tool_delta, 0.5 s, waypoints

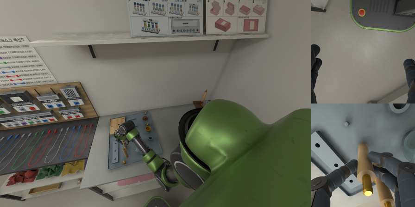R -245 759 406, 1 100 0, 98 -1 -20, 12, tips 0 -14 145, 12 16 147, -12 13 146. L -183 874 -216, -9 99 9, 72 12 -68, 126, tips 0 75 145, 12 -74 147, -12 -74 147. Base. Head -47 41. Camera 1616, 0 65 76, 100 0 0

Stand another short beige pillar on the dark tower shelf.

R521524406500500506488t500510496i500489496m500493497 L500500500 B500500500
